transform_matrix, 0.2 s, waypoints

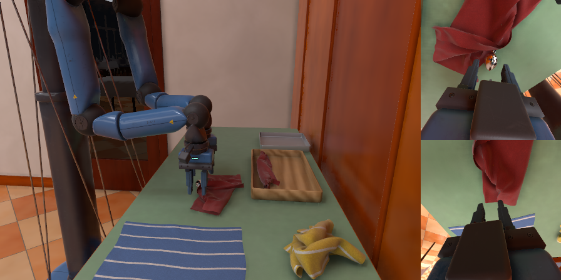R 421 -230 64, 0 0 -100, 100 0 0, 31. L 412 -79 62, 0 0 -100, -91 -41 0, 52. Base. Camera 568 -1043 468, -12 95 -29, 99 13 -1
right matrix: 0.004 1.000 -0.003 0.421 1.000 -0.004 -0.003 -0.230 -0.003 -0.003 -1.000 0.064; gripper: 0.031
left matrix: 0.412 -0.911 0.003 0.412 -0.911 -0.412 -0.001 -0.079 0.002 -0.003 -1.000 0.062; gripper: 0.052
base: 0.000 0.000 0.000

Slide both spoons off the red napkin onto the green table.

right matrix: 0.004 1.000 -0.001 0.421 1.000 -0.004 -0.003 -0.228 -0.003 -0.001 -1.000 0.046; gripper: 0.029
left matrix: 0.408 -0.913 0.003 0.409 -0.913 -0.408 0.000 -0.072 0.002 -0.003 -1.000 0.048
